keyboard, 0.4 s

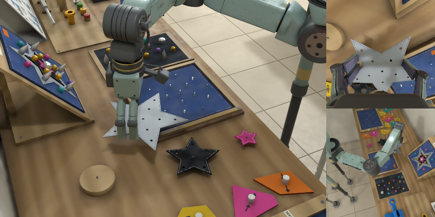R -82 630 700, -1 100 -1, 8 1 100, 106. Base. Camera 681, -1 65 76, 100 2 0

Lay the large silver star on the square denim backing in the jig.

> d51 f3 w80 e5 x8
